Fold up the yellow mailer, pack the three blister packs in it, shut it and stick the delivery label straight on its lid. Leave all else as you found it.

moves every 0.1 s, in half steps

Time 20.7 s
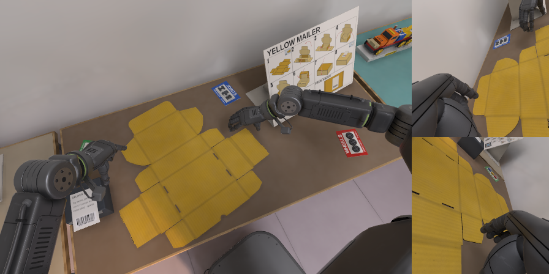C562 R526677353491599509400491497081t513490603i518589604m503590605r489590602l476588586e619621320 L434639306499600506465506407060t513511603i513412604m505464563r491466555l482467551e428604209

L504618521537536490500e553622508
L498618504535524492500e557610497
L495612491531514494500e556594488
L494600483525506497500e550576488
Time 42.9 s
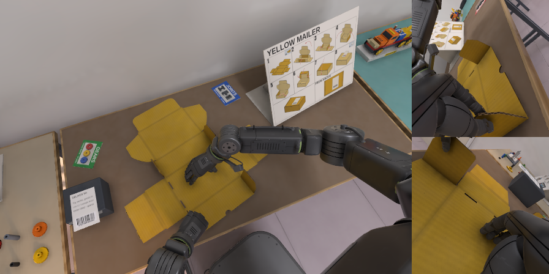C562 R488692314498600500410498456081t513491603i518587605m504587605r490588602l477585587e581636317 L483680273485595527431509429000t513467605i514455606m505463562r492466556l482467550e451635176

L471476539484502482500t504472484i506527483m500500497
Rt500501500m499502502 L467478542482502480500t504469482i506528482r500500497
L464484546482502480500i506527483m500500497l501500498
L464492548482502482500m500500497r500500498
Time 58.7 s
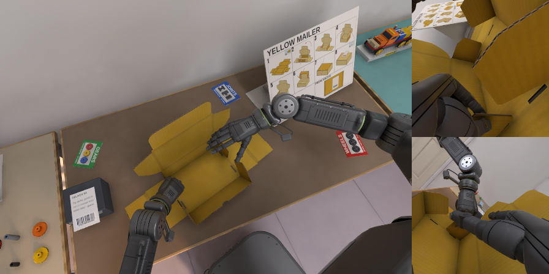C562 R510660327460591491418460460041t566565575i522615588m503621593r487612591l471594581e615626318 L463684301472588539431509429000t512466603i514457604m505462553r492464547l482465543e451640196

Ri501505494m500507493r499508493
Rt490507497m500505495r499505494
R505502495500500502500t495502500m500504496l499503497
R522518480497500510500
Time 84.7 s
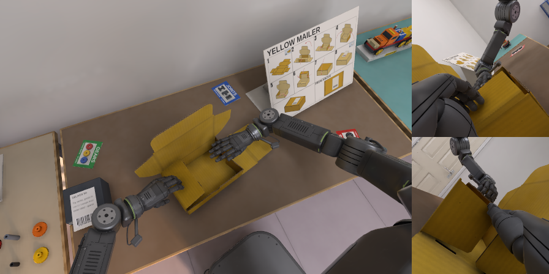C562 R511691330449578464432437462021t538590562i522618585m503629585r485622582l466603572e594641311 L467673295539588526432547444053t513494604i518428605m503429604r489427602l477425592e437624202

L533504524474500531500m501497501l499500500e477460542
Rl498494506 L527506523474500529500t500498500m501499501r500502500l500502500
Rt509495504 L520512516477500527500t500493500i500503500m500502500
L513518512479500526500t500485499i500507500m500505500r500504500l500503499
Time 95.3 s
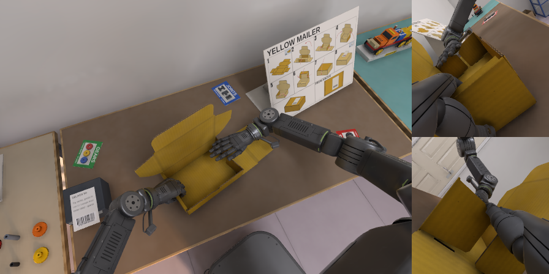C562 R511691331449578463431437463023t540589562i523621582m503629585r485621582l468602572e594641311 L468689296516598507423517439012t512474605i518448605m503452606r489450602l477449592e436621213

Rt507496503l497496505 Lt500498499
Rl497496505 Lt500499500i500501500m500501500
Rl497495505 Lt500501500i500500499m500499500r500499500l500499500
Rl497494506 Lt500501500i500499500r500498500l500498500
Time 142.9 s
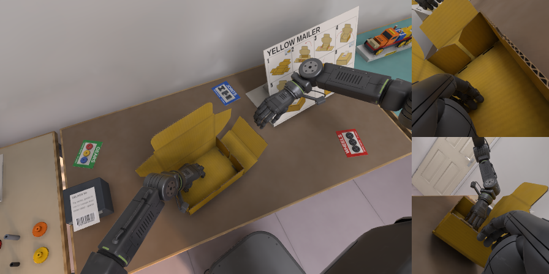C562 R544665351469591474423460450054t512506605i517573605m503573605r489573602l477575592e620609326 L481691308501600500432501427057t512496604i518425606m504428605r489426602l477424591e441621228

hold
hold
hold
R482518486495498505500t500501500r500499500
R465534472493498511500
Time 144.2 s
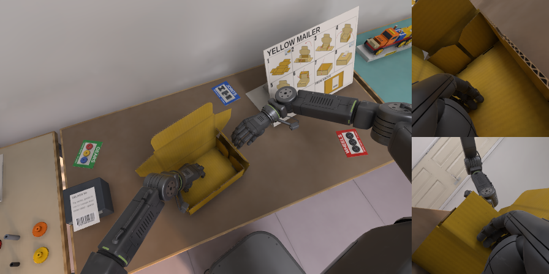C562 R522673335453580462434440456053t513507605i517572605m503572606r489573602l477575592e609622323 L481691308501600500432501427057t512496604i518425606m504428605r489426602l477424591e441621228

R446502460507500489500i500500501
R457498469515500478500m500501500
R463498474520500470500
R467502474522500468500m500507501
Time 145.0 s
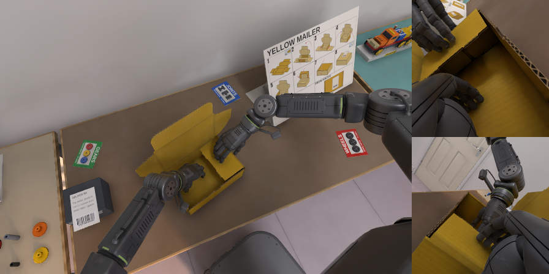C562 R510675325480596480420472447052t513508605i517573606m503572605r489571602l477573592e602616329 L481691308501600500432501427057t512496604i518425606m504427605r489426602l477424591e441621228

R493518495517500476500t501522497i500489499m500493499e472474519
R494518497515500478500t502533491i500482497m500490498r500496500l500496500
R496518498512500481500t502530492i500486498
R496518498510500485500t503533489i500486497m500487498r500496500l500496500
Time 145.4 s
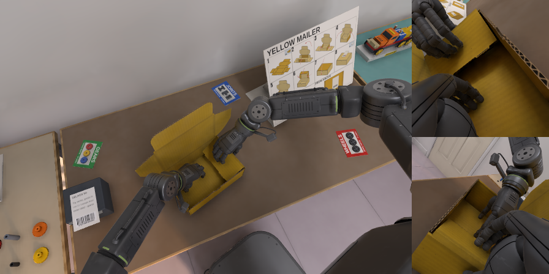C562 R510678326493599490417489445032t513517604i518560604m503564604r489567602l477569592e598611332 L481691308501600500432501427057t512496604i518425606m503428605r489426602l477424591e440621228

R494518497508500487500t502527491i500491498m500492499r500493500l500493500
R494518497507500489500t502522494i500494499m500496500
R495522495505500491500t501516496i500499500
R496524496505500493500t501515497m500501501
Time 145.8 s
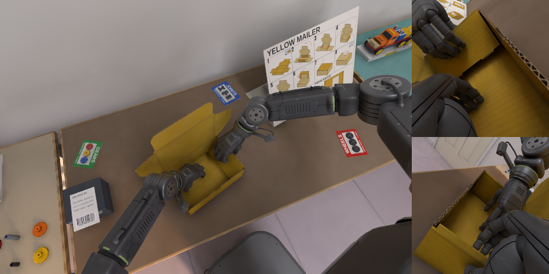C562 R511680327501600495417498445022t513522603i518554603m503558603r489561602l477562592e595610333 L481691308501600500432501427057t511497604i518425606m503428605r489426602l477424591e441621228

R498526498503498492500t501514497i500502501
R500522500503500494500t501512497m500502500
R498516500t501509498i500502500m500502500
Rt501506499
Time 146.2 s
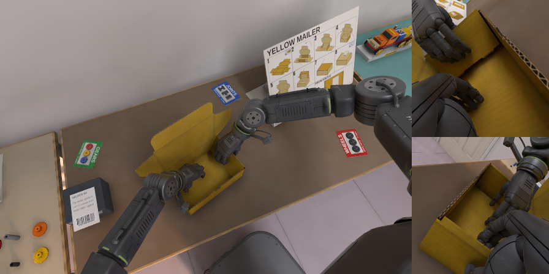C562 R511683327505600497417502445022t513523603i518557604m503560604r489560602l477562592e594611333 L481691308501600500432501427057t512496604i518425606m504427605r489426602l477424591e440621228

Rt500504500
Rt501513497i499493499m500494500r500495500l500495500
Rt501517496i499491499
R500504498498498502500t501516496i500493499 Lt501497501i500502500m500500501
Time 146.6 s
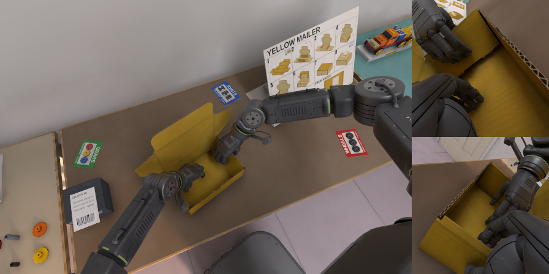C562 R511684327505600497417503445020t513523603i517555604m503557604r489557602l477558592e594611333 L481691308501600500432501427057t512496604i518425606m504427605r489426602l477424591e440621228

R502514498493498509500t501513497i500497500m500498500r500497500l500498500 Lt501493500i500504500m500501500
R506526503488498519500t501510498i500499500m500499500 Lt501492500
R509538505483498524500t501508498r500498499
R511544507483498524500t501506499i500500499m501500500r500498499
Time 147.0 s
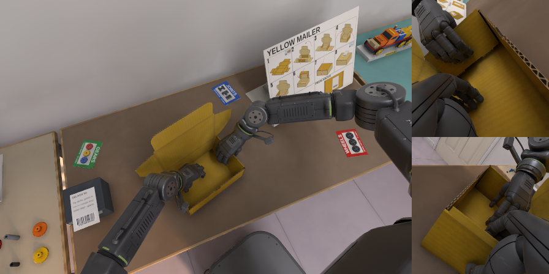C562 R512686327496600492418492444018t513525603i517555604m503556605r489556603l477557592e596615331 L481692308501600500432500427057t511495604i518424605m504427604r489426602l477424591e441621228

R507548505488498517500t501504499i500499500
R506548503t501505499i500496499m500497499r500498500l500499500
R504536500t500505499i500498500m500497500r501499500 Lt501494500i500504500
R506534501t499505499i500499500r500499500 Lt502495500
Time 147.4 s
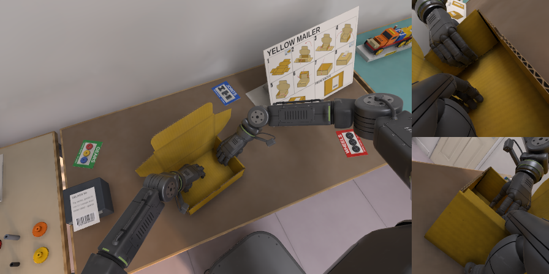C562 R512690328488599489420484443017t514525603i517554604m504555604r489555602l476556592e597620328 L481692308501600500432500427056t511494604i517424605m504426604r489426602l477424591e441621228

Rr500499500 Lt502497501m500501501
Lt502498501i500503500
Lt502498501
Rt500505499r500499500 Lt502499500
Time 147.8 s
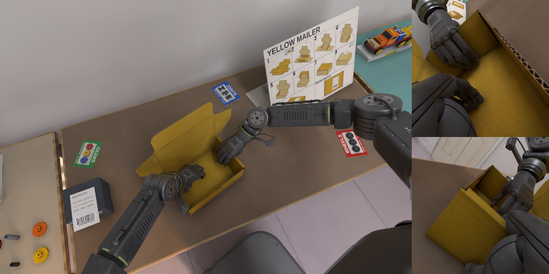C562 R511691328488599490420485442017t513525604i517555604m504555605r489555602l476555592e596620328 L481691308501600500432500427055t511494604i518426605m504427605r489426602l477424591e441621228

Li500501500
R508524501t500504499l501500500
R506508501497502490500t500501500
R504492498502502480500t500499500i500501500m500501500r500501500l500501500e488470517 Lt502500501m500500501
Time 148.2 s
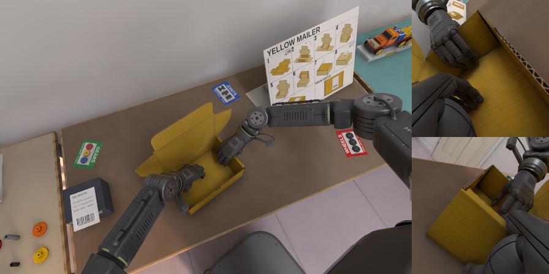C562 R512691328490599491419487442017t513525604i517555604m504555605r489555602l475555592e596619329 L481692308501600500432501427055t511495604i518426605m504427604r489426602l477424591e441621228

R502488498509504475500m500501500r500501500
R500488498511502477500i500501500
R498492498508502485500t500499500l500501500
Lt501498500
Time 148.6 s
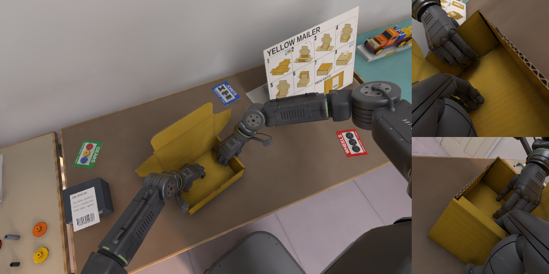C562 R512689328503600497418501443020t513524604i517556604m504557605r489557603l476556592e593613332 L481692308501600499432500427055t511496604i518427605m504429604r489426602l477424591e441621228

hold
Rt499500501i500500501r500499499l501496500
Rt499502501i500498501l501494500 Lm499498501
Rt499503501i500497501l501494500
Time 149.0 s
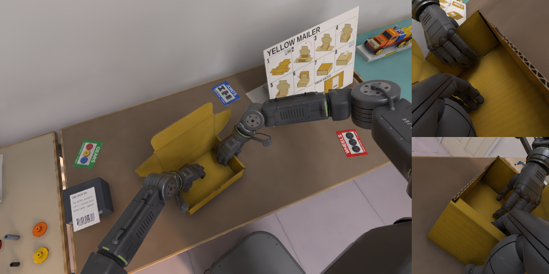C562 R512689328504600497418502443020t513524604i517556605m504557605r489556602l476554592e593613332 L481692308501600500432500427055t511496604i518427605m504428604r489426602l477424591e441621228

Rt500504500i500495500l501500500
Rt500505500i500494500
Rt500505500i500494500
Rt500501499i500498499r500501500l500499500
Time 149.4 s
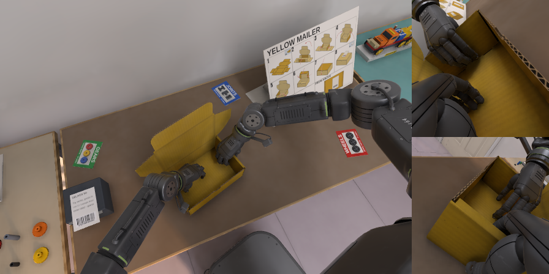C562 R512689328504600497418502443014t512528605i517552606m504556605r489556602l477554592e593613332 L481692308501600500432500427055t511496604i518427605m504428604r489426602l477424591e441621228

Rt501512495i500493497m500497499r500499500
Rt503524489i500488495m500493498r501498500
Rt504531484i499483493m500491497r501496499l500498499
Ri499487494l500497499
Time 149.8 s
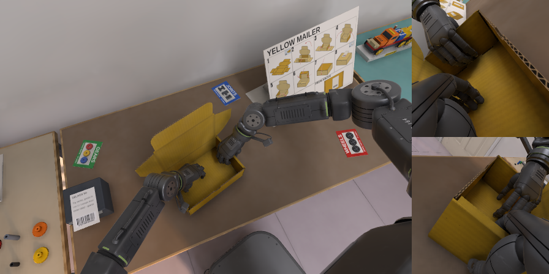C562 R513689328504600497418502443005t513532603i518548604m504551603r490554602l477552592e593613332 L481692308501600500432500427055t511496604i518427605m504429604r489426602l477424591e441621228

Ri499485493r500497499
Rl500499500
hold
Rr500499500l501499500
R496498498495500505500
R496498498491500511500
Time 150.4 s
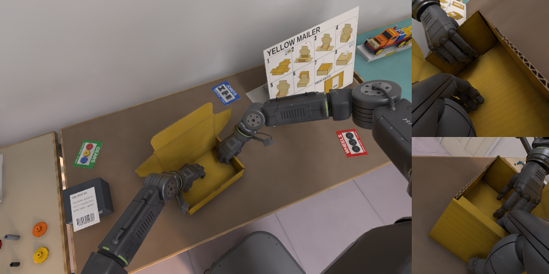C562 R513689328504600497418501443004t512532603i517548604m504550603r490551601l477551591e594613332 L481692308501600500432501427055t511496604i518428605m504429604r489426602l477424591e441621228

R498498498488500517500
R498496498488500519500
R498496498488498521500
R498496500488500519500
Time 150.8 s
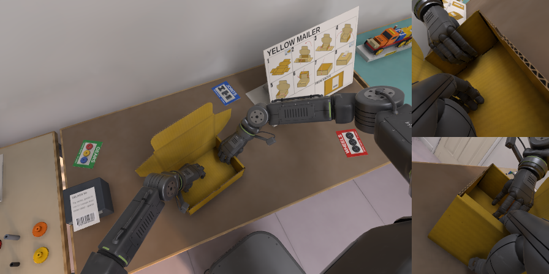C562 R513689328494599489418489443004t512532603i517548604m504550603r490551601l477551592e597617330 L481692308501600500432501427055t511496604i518428605m504429604r489426602l477424591e440621228

R498496500490500513500
Ri499486494r500499500l500498500
R498498500i499487495
Rr500499500
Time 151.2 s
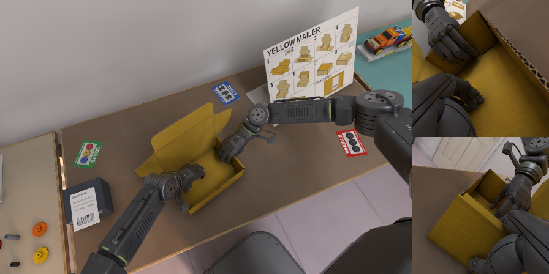C562 R513689328490599486420484442004t512531603i515547604m504549603r490550601l477551592e597618329 L481692308501600500432500427055t511496604i518427605m504428604r489426602l477424591e441621228

Rt505529485i501487494r500499500
hold
Rr500499500
hold
Rr500498500
R498504498t503522490i501491496m500499500r500499500l500498500
R498516498498504504500t503518493i501494497m500501500
R498528498498504502500t502515495i501496499m500502501
R498540498t501512496i500497499r500501500
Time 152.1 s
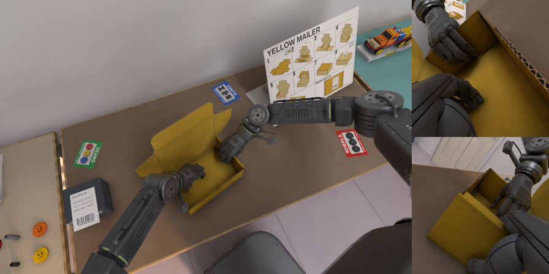C562 R513690328490599487420484442006t513530604i518547604m504550603r490549601l476551592e597618329 L481692308501600500432500427055t511495604i518427605m504428604r489426602l477424591e441621228

R500546498i500496499m500502501
Rt501511496
Ri500498499
Rt500511497m500501500
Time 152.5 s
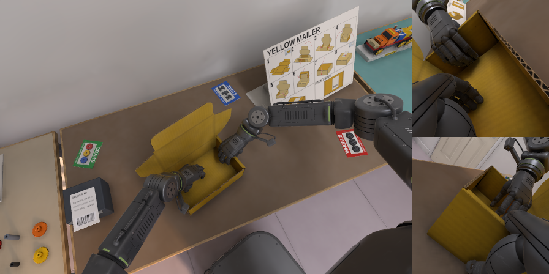C562 R512691328488599489420484443008t513528604i518546604m504551604r490550601l476550592e596620328 L481692308501600500432501427055t510495604i517426605m503428605r489426602l477424591e441621228

Rt500510497r500501501
hold
Ri499499500
Rr500499500
R504522498
R504498498t500510497
R502488498t500505499i500499500e503488506
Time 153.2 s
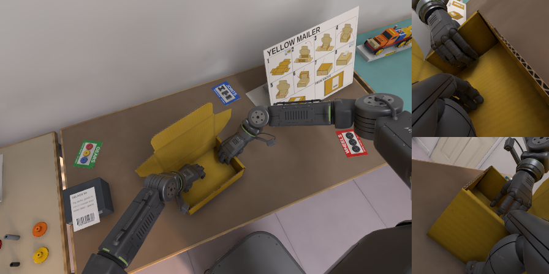C562 R512691328489599488419484443009t513528604i517547604m504552604r490550602l476550592e597619328 L481692308501600500432500427055t510495604i518427605m503428604r489426602l477424591e441621228

R502488498t501500500i500499500r500501500
Rt501499500i500501500m500501500r500502500l500501500
Rt501498500i500502500m500502500r500503500l500502500
Rt500498500m500503500r500503500l499502500
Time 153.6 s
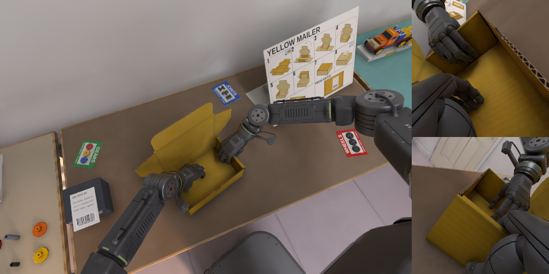C562 R512689328489598486419483444012t513526604i517548605m504553604r490552602l476551592e597618329 L481692308501600500432500427055t511496604i518427605m504428604r489426602l477424591e440621228

R500500500t500497500i500503500m500504500r500504500l499503500
Rm500502500l499503500
Rm500499500
Rl500502500
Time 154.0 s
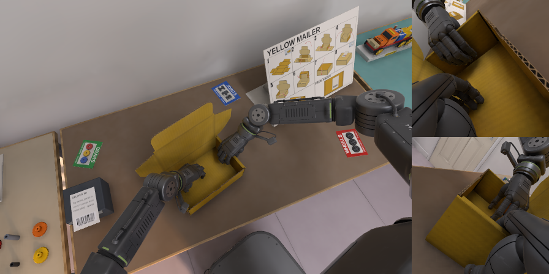C562 R512689328489598486419483444017t513523604i517551605m504555604r490556602l475554592e597618329 L481692308501600500432500427055t511496604i518427605m504428604r489426602l477424591e441621228

Rm500499500
Rl501501500
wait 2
R500456500t500495500i500507500m500505500r500505500l501505500 L496482496
R500412502i500508500m500505501l501508500 L495446493
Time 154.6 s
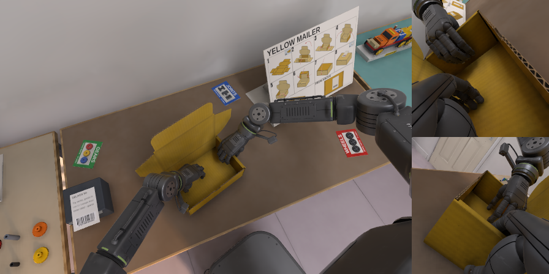C562 R512685328489598486419483444022t513521604i517554605m504557604r490558602l476558592e598617329 L481690308501600499432500427055t512494604i518427605m503427605r489426602l477424591e440621227

R500378502i500508500m500505501 L493410493
R504378496r500502500 L491394487t501501500
R505414495l500501500 L486394484e468446482
R502458496 L482402484t500501500e470448482
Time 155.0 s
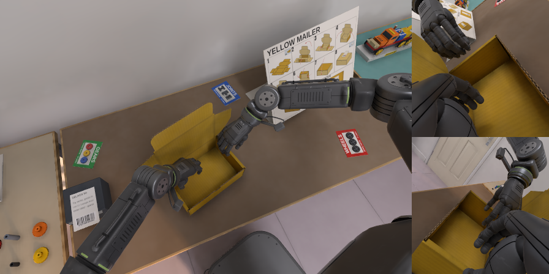C562 R513667328489598486419483444029t513518604i517560605m504560605r490561602l477563592e604608332 L479672306501600500432500427056t513495604i518427605m503426605r489426602l477424591e435613224

R500490500500500500500e498490504 L485434488
R498500500
hold
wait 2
L500500498
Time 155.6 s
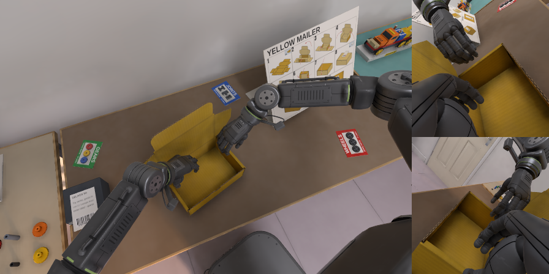C562 R513666328489598486419483444029t513518604i517560605m504560605r490561602l477563592e604606333 L477666305501600499432500427056t513495604i518427605m503426605r489426602l477424591e432608222

hold
hold
R502500496
hold
hold
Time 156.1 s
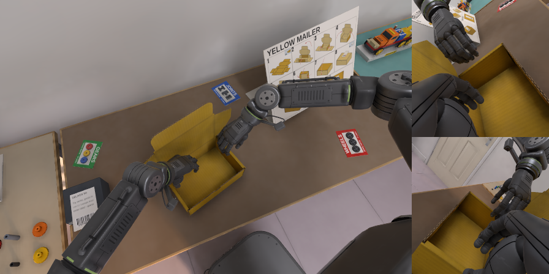C562 R513666328489598486419483444029t513518604i517560605m504560605r490561602l477563592e604606333 L477666305501600499432500427056t513495604i518427605m503426605r489426602l477424591e432608222

hold
R538494498502508498500t500497500i501504500m500503500r500503500l500502500 L500454498
R579490499504514496500t500491500i501509500m500509500r500509500l500506500 L500408498
R607488498504520496500t500486500i500514500m500514500r500512500l500513499 L500374498
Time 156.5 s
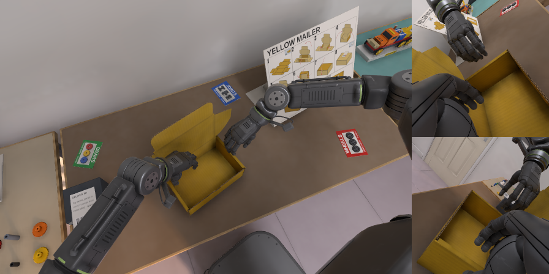C562 R521666328489599488416485448039t513514604i518566605m504565605r490566602l477567592e610605332 L477657305501600499432500427056t513495604i518427605m503426605r489426602l477424591e431606222

R615488497504522496500t500484500i500516500m500516500r500514500l500515498 L502368498
R613488499504522496500r500511500 L500368500
R611488499504522496500i500506500 L498370500e491440511
R609488499504520496500 L496370500e493438511
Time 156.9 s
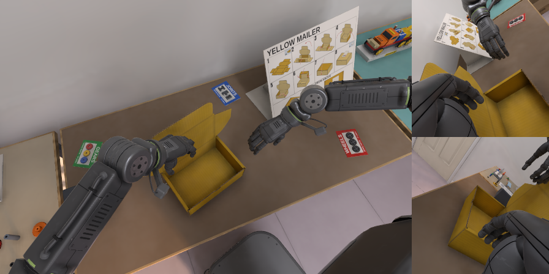C562 R541664329490599493409488460066t513500604i518579605m503579605r490579602l477580590e629597324 L477633306501600499432500427056t513495604i518427605m503426605r489426602l477424591e428596222

R611488499505520495500 L498370498e495436511
R611488499507522495500 L500370498
R605488498505520495500 L500376498
R573490496502514496500 L498414498
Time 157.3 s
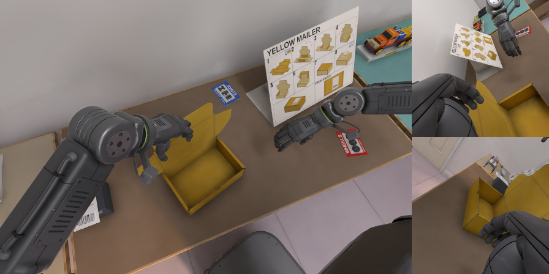C562 R560661329491600498405491472067t513500604i518579605m503579605r490579602l477580590e644587313 L476611306501600499432500427056t513495604i518427605m503426605r489426602l477424591e428585224

L498458498
R508500499
R498500500500500500500
hold
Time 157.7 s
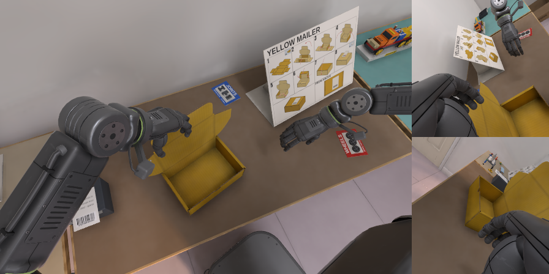C562 R563661329492600498404492473067t513500604i518579605m503579605r490579602l477580590e646584310 L476608306501600499432500427056t513495604i518427605m503426605r489426602l477424591e428583225

hold
hold
hold
L498498496
L499498494
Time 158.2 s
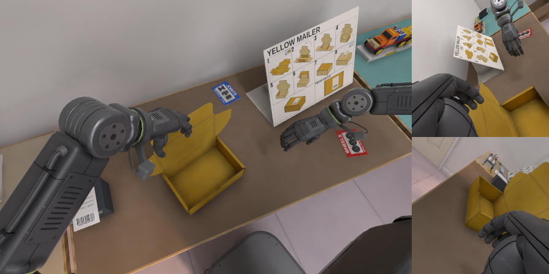C562 R563661329492600498404491473067t513500604i518579605m503579605r490579602l477580590e646584310 L476608306501600499432500427056t513495604i518427605m503426605r489426602l477424591e428583225

hold
hold
hold
L500500496
hold
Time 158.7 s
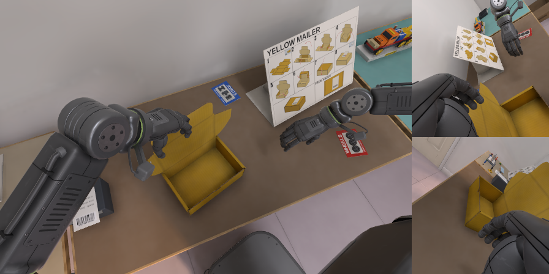C562 R563661329492600498404491473067t513500604i518579605m503579605r490579602l477580590e646584310 L476608305501600499432500427056t513495604i518427605m503426605r489426602l477424591e428583225

B502499497
B511493486
B523484469
B535475453
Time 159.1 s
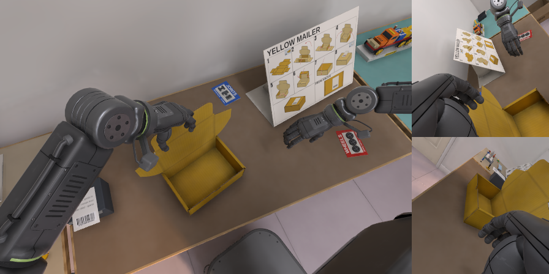C562 R567660332492600499403492477067t513500604i518579605m503579605r490579602l477580590e650584312 L479607312501600500429501430056t513495604i518427605m503426605r489426602l477424591e428583236

B541469443
B543468441
L504498500500500500500 B539472447
B530478458
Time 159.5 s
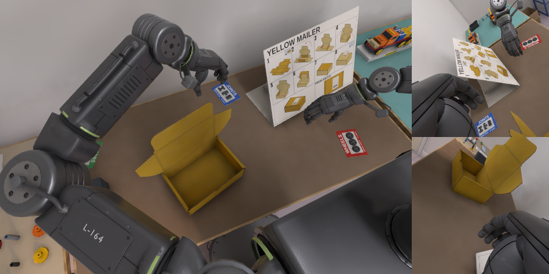C562 R588662353491600499401491494067t513500604i518579605m503579605r490579602l477580590e665584316 L498609348501600498418500442056t513495604i518427605m503426605r489426602l477424591e434583278

B518487475
hold
hold
hold
